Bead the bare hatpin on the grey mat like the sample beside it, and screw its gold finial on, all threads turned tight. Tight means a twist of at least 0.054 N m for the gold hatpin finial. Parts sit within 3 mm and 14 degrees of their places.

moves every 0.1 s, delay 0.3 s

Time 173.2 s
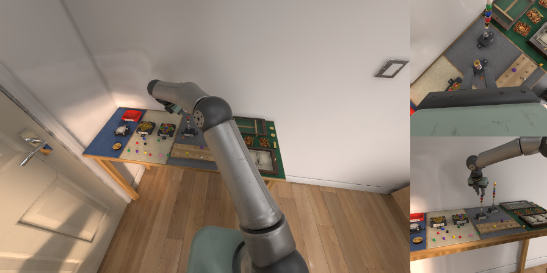C549 R471644412538587532564500423025e505570326

R479526464496520508500e494505500
R481530465496521508500e496505499
R483532466496520509500e498504501
R485534469497519509500
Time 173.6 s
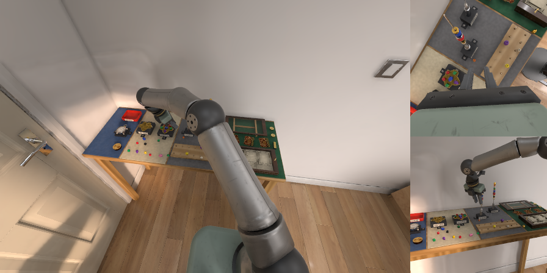C549 R460652396536592518544500410025e501571325

R487536471498518508500
R488535476499515507500
R491532482500511505500
R494524488500506503500
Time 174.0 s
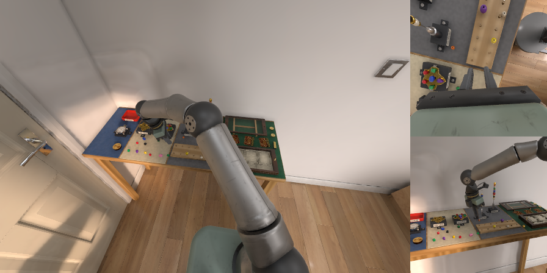C549 R453666381527596504515500401025e499572325

R496516493
R499507497
hold
R500500500
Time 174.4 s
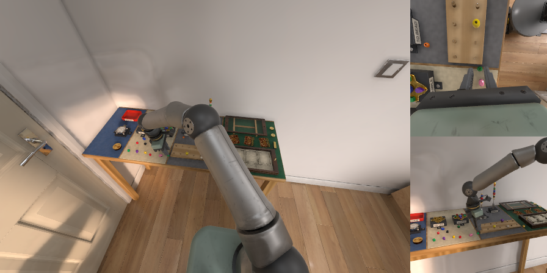C549 R449678374521598500501500400025e498575325

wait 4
R500504501
R499508501
R499512501
R500512500
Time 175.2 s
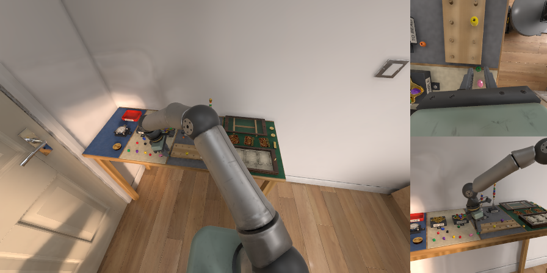C549 R449680374521598500501500400025e498576326

R500509500
R500506500
hold
hold
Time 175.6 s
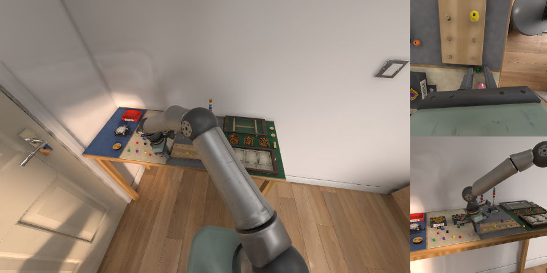C549 R449685374521598500501500400025e497579326

R500500500500500500486
hold
hold
hold
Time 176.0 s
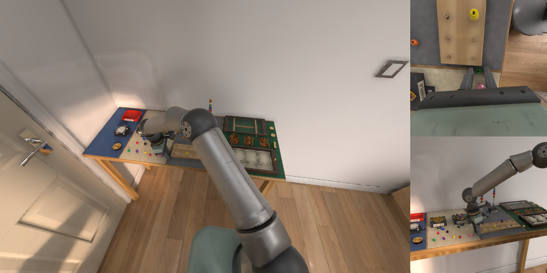C549 R449686374521598500501500400025e496579327

R500501500500500500496
R500501500500500500505
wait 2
R500494500
R501486501
R502473503500497499500
R504463505500493497500
R506455509500490495500
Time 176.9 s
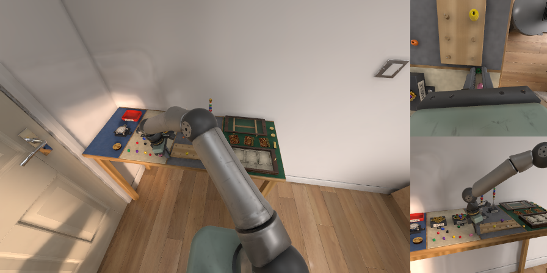C549 R449685374521598500501500400014e497579326

R509452514501488494500
R511453519501486493500
R513456521501485493500
R515460524502485493500
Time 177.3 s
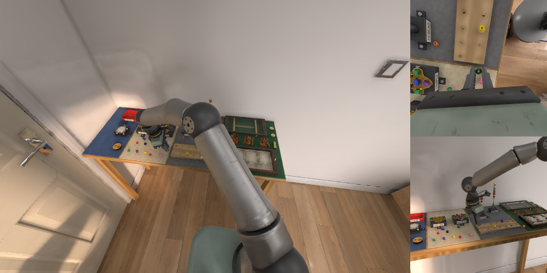C549 R450670376524597503511500401014e499572324

R517462526503485493500
R519465530503484493500
R521469533503484493500
R523472537504485494500
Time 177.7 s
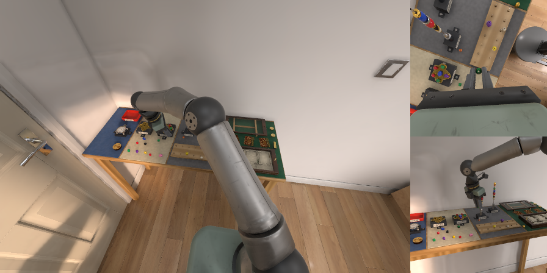C549 R456650385533594511532500405014e501566321

R524476539504486495500
R524484538504488495500
R523491536503490496500
R517497527502494498500
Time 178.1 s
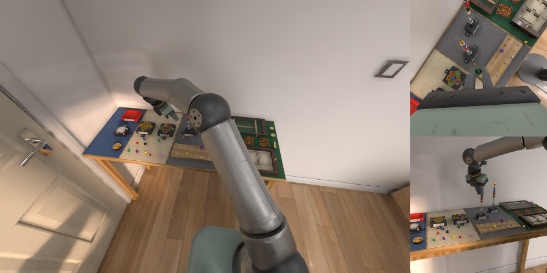C549 R465636400538590524554500416014e504564322

R511501518502497499500
R505502508
hold
R500500500
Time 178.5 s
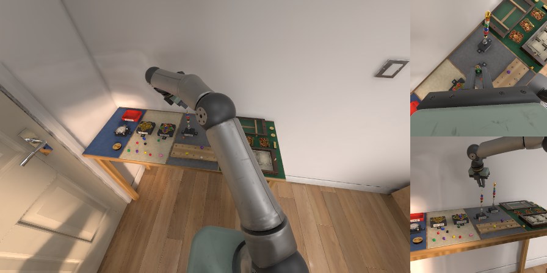C549 R475631415538586533566500424014e507566325

hold
hold
R499502500
R499505500
R500506500
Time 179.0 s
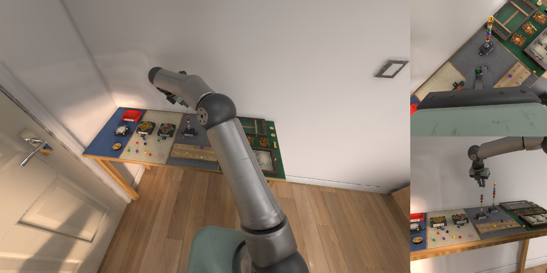C549 R476631417538586534566500425014e508567326

R500508499
R500515500
R500521500
R500521500e502507506
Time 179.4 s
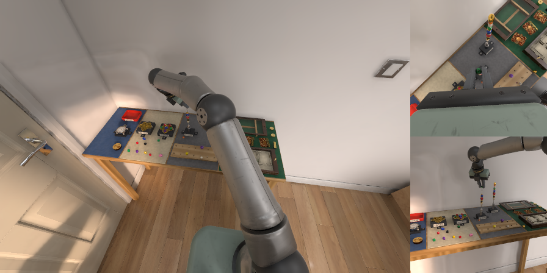C549 R476633417538586534566500425014e507567326

R500516500500500500510
R500509500500500500507
hold
hold
